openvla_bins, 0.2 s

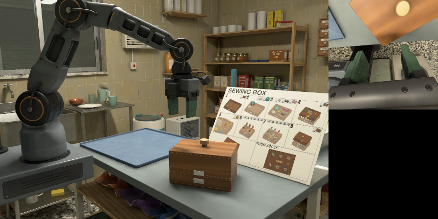R 55 8 888, 2 99 17, 72 10 -69, 60. Base. Camera 381, -2 -99 -17

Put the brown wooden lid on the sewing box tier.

done
